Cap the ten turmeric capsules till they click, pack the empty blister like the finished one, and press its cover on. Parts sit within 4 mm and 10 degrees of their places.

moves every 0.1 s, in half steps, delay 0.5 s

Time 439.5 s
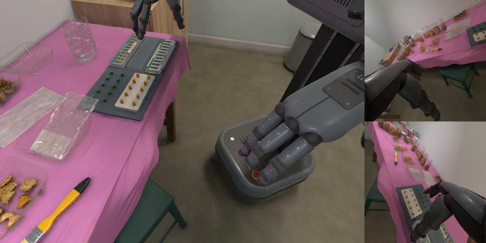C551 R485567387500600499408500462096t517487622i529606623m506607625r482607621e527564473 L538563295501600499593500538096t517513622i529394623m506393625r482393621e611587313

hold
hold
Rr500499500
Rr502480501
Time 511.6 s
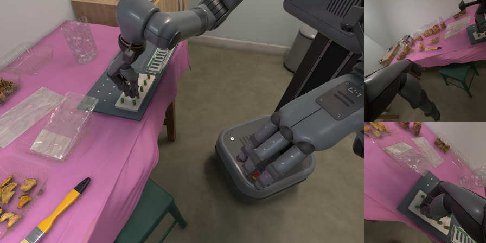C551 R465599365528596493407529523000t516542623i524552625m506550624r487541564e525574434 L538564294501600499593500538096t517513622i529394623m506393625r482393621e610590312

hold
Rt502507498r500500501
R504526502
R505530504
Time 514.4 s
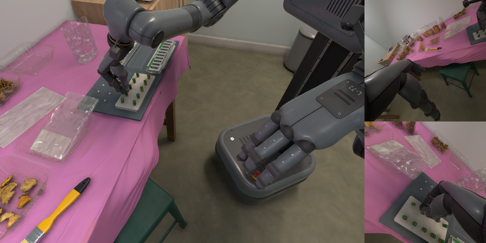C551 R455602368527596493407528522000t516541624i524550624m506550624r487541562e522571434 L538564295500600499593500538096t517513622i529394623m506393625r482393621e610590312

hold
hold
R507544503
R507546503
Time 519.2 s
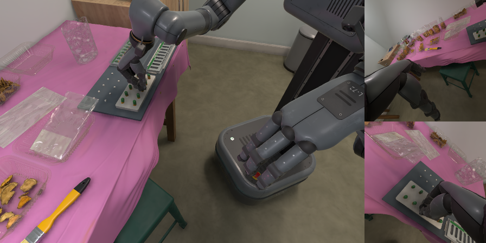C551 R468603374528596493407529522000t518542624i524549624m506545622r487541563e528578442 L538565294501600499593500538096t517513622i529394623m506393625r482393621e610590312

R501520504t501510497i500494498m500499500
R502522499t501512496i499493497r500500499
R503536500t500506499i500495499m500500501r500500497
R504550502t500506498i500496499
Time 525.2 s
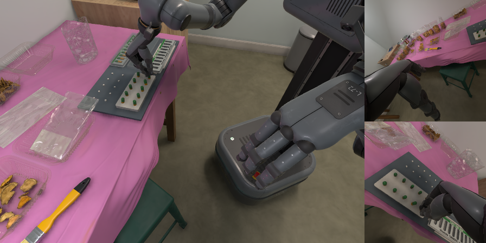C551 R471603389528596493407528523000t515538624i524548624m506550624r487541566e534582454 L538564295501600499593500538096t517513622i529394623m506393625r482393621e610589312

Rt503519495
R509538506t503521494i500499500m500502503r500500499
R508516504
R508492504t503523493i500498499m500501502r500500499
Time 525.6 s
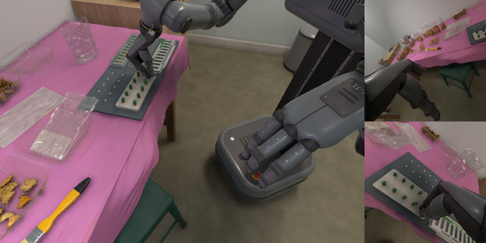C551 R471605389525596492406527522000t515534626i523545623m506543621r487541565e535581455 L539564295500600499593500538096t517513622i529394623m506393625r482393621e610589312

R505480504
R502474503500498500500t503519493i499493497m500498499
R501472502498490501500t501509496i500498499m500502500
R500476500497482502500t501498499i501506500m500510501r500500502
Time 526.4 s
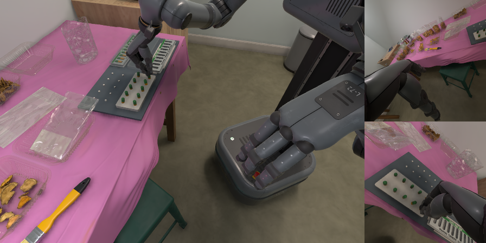C551 R472600390528596493407529521000t516542624i524549624m506546623r487541563e533581454 L538564295501600499593500538096t517513622i529394623m506393625r482393621e610590312

R500500500495442513500e503488547
R500500497498442514500
R500500497500442517500
R502498499500442522500
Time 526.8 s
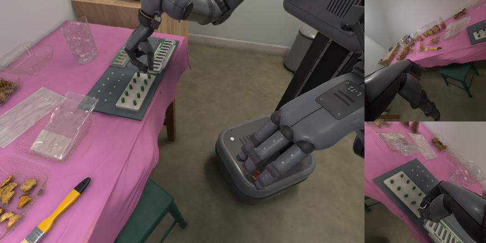C551 R471598389525597497403525495010t517534624i525561625m506560625r487540566e534580460 L538564295501600499593500538096t517513622i529394623m506393625r482393621e610589312

R504500499501444526500
R504500499502444530500
R506500501502446535500
R506500501500448539500
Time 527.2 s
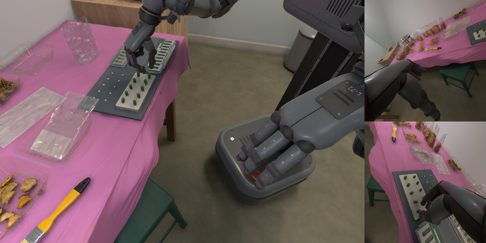C551 R471598389515599504413515452013t516532623i525562625m506562625r487541567e534577469 L538564295501600499593500538096t517513622i529394623m506393625r482393621e610590312

R508502501499454544500
R507502503500458549500
R508506504499466547500
R507512503497474544500
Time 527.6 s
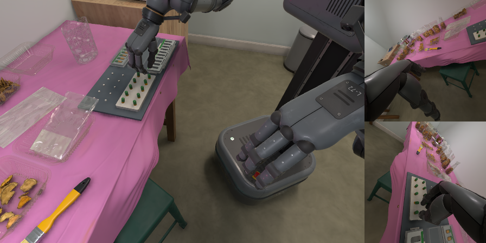C551 R471597389491599507439500421013t516532623i525562625m506562625r487541567e537574478 L538564295501600499593500538096t517513622i529394623m506393625r482393621e610590312

R506514501497484534500
R504514502496492522500
R501514502498496511500
R500512500
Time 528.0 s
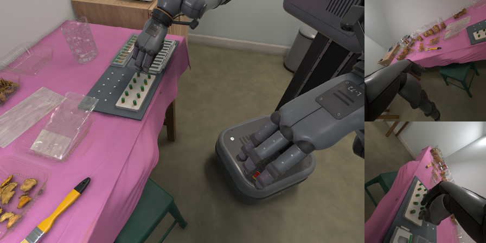C551 R471597389457590499471485405013t516532623i525562625m506562625r487541567e545572488 L538564295501600499593500538096t517513622i529394623m506393625r482393621e610590312

R499506498
R500504500
hold
hold
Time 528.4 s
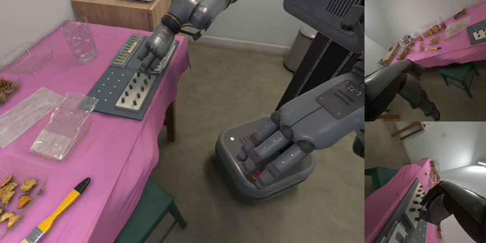C551 R472600390439579491486478403013t516532623i525562625m506562625r487541567e552574491 L538564295501600499593500538096t517513622i529394623m506393625r482393621e610590312

hold
R504514502499500498500
R507526503t500503500i500498500m500497500
R505522504499500498500t500505500i500495500m500495500
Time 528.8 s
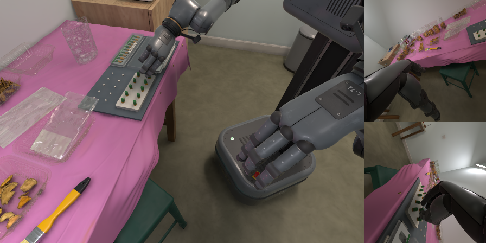C551 R472601389438578491486478403013t516532623i525562625m506562625r487541567e553575490 L538564295501600499593500538096t517513622i529394623m506393625r482393621e610590312

R501510502m500495500
Rt500505500i500495500m500495500
R500502500t501500500i500499500m500495500
Rt501501500i500498500m500497500
Rt501504499i500497499m500499499r500500499
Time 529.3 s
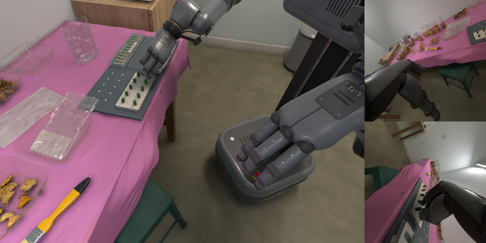C551 R473604390439579491486478403011t516534624i525561625m506560625r487541567e555576490 L538565295501600499593500538096t517513622i529394623m506393625r482393621e610590312

R500500500m500501499r500500497
R500498500t501505499i500496499m500500499
R500490500r500500497
R501480502
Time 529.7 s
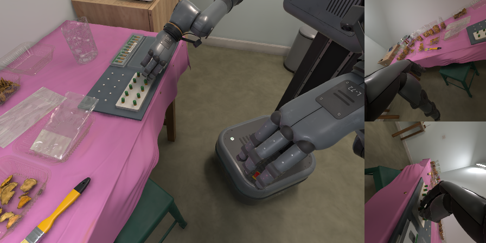C551 R473605390439579491486478404004t516536624i525558625m506554625r487541567e555576490 L538564295501600499593500538096t517513622i529394623m506393625r482393621e610590312

R501474509500502497500
R503474522499504491500
R506480547499508484500
R510488566498512477500
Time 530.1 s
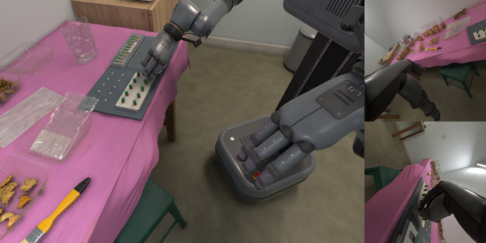C551 R473605390439579491486478404002t516537624i524558625m506554624r487541564e554575491 L538565295501600499593500538096t517513622i529394623m506393625r482393621e610590312

R512494577499514471500
R513498581500514468500
R514500583498516470500
R514500583499516471500e526440540
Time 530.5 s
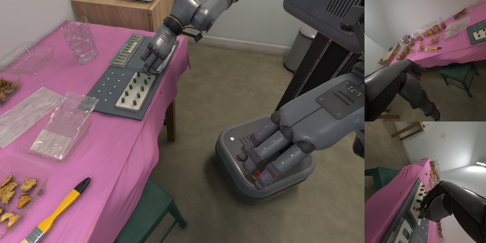C551 R473600394443582492483478404002t516537624i524558625m506553624r487541563e554570495 L538565294501600499593500538096t517513622i529394623m506393625r482393621e610590312

R512500584501514470500e525438536
R511498582500514468500
R511500582498516470500
R514502583498516470500
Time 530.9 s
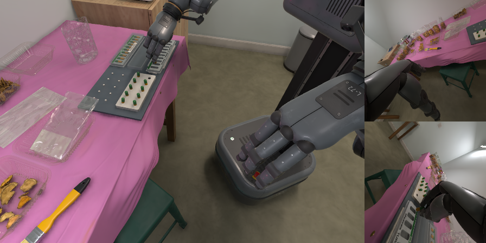C551 R477599411461592496469482407002t516537624i524558625m506553624r487541563e558557506 L538565295501600499593500538096t517513622i529394623m506393625r482393621e610590312

R513504578499514471500
R511506575501512473500
R508510558500510478500
R506512537500506486500
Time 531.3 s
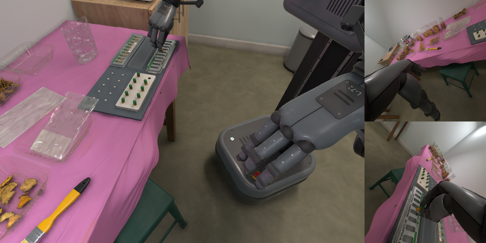C551 R480599429482598498455490411002t516537624i524558625m506553624r487541563e564545513 L538564295501600499593500538096t517513622i529394623m506393625r482393621e610589312

R503512518503502493500
R499510506
hold
hold
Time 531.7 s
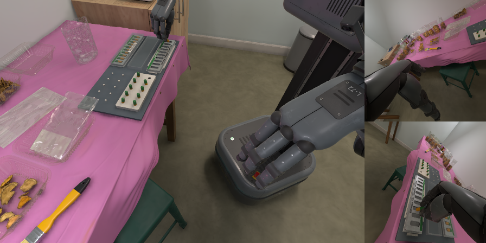C551 R484600446502600498445499416002t516537624i524558625m506553624r487541563e569540515 L538565295501600499593500538096t517513622i529394623m506393625r482393621e610589312

hold
hold
hold
R500508503500514500500
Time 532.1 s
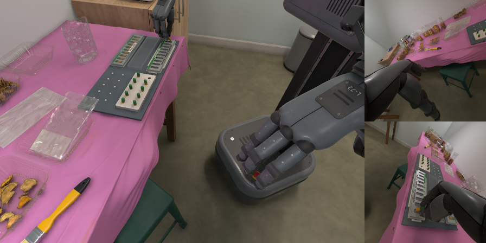C551 R484603449507600498444502417002t516537624i524558625m506553624r487541563e569540515 L538565295501600499593500538096t517513622i529394623m506393625r482393621e610589312

R498514504500524500500t501503499i500497499
R500512503498518501500t500501500i500499500
R501508502t500499500i500501500m500501500
R500504500500502500500t500499500i500501500m500502500
R499500498t500498500i500502500m500503500
R499496498t500497500i500503500m500503500
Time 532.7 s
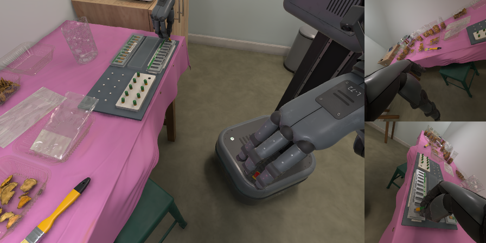C551 R484604449507600498439503421002t516537624i524558625m506553624r487541563e570541515 L538565294501600499593500538096t517513622i529394623m506393625r482393621e610589312

R500492497t500496500i500504500m500505501r500500501
R499486488500496503500t501497500i500502500m500505501r500500502
R496482473501494509500i500500499r500500503
R492478447503490518500
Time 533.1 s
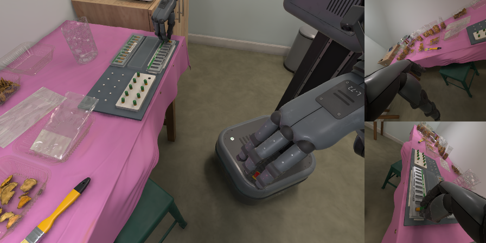C551 R484605450506600497434502425005t516536624i525559626m506555624r487541563e571542515 L538564295501600499593500538096t517513622i529394623m506393625r482393621e610589312

R488478423503484525500m500501500r500500502
R486484410502482528500
R486490403503480529500
R486496403502480530500
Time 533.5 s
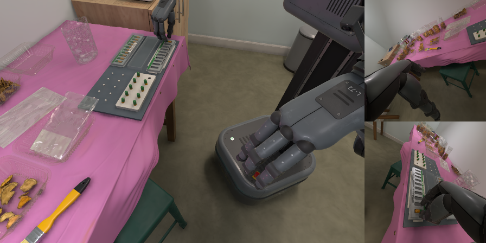C551 R484603448505600497435501424013t516532624i525563626m506560624r487541564e570541515 L538564295501600499593500538096t517513622i529394623m506393625r482393621e610589312

R484498404502480530500
R486500403502480530500
R486500403500480532500
R486502403500480532500
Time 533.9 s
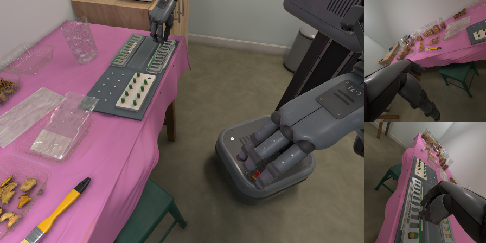C551 R480599431487599500445492417013t517532624i525562625m506561625r487541566e562545512 L538565295501600499593500538096t517513622i529394623m506393625r482393621e610589312

R484502404502480530500
R485504408503482529500
R487506419501484526500
R491508438502486520500
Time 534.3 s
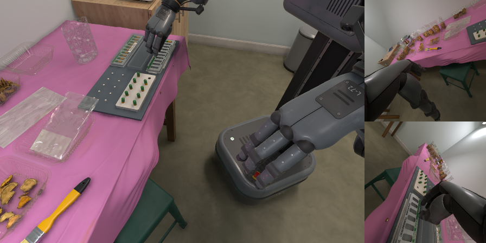C551 R476599410465594498461484409013t517532624i525562625m506561625r487541566e553558504 L538564295501600499593500538096t517513622i529394623m506393625r482393621e610589312

R494508460500490514500
R497508482
R499508496
hold
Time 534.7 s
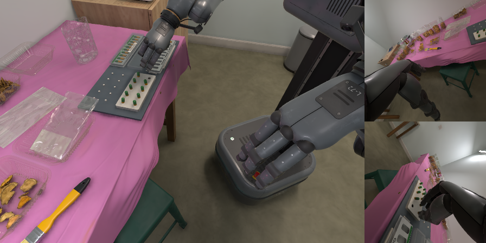C551 R472599390446584494478479405013t517532624i525562625m506561625r487541566e547570491 L538565294501600499593500538096t517513622i529394623m506393625r482393621e610589312

hold
hold
R500516503
R498528504t500504500i500497500m500497500
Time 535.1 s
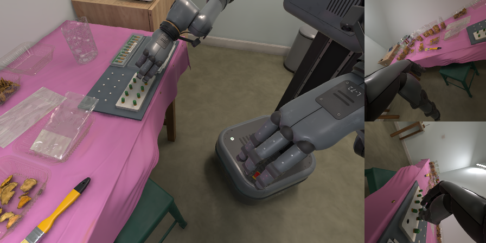C551 R471600382439579491486478404013t517532624i525562625m506561625r487541566e546573487 L538565294501600499593500538096t517513622i529394623m506393625r482393621e610589312

R498524501t500506500i500495500m500495500
R499510498t500506500m500495500
Rt500506500i500495500m500495500
R500502500t500501500i500499500m500495500
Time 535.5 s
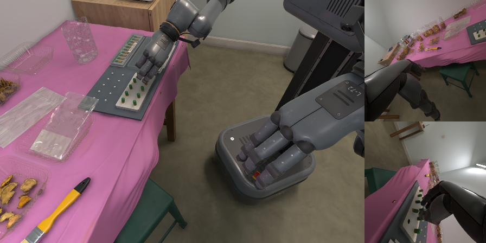C551 R471602382439579490486478404013t517532624i525562625m506561625r487541566e546573487 L538565294501600499593500538096t517513622i529394623m506393625r482393621e610589312

Rt501503499i500498500m500497500
Rt501506498i500497499m500500499r500500499
R500500500r500500498
R499496498i500496498r500500497
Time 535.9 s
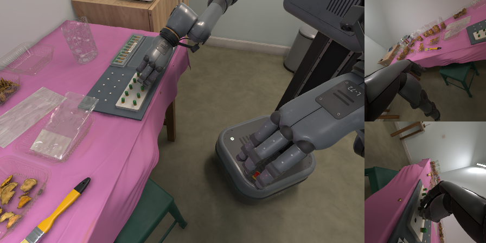C551 R470605382439579490486477404004t516536624i524558625m506556625r487541566e547575486 L538565295501600499593500538096t517513622i529394623m506393625r482393621e610589312

R499488498t501504499r500500497
R501480502
R504476512500502497500
R505474528500506493500
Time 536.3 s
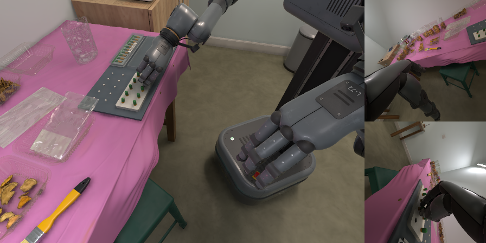C551 R470605382439579490486477404002t516538624i525559625m506554624r487541566e547575486 L538565295501600499593500538096t517513622i529394623m506393625r482393621e610589312

R510480556500510483500
R514488583499514474500
R517496598499516471500e531444566
R518498602499518471500
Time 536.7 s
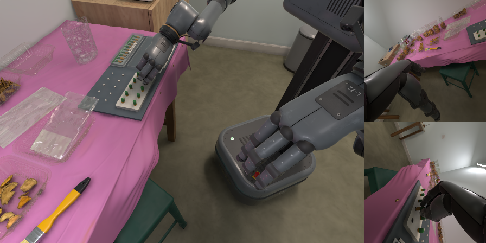C551 R471602383440580491485478404002t516538624i525558625m506554624r487541563e546573488 L538565294501600499593500538096t517513622i529394623m506393625r482393621e610589312

R519498604498518470500
R518498607498518470500
R518500607500518468500
R516502603500518468500
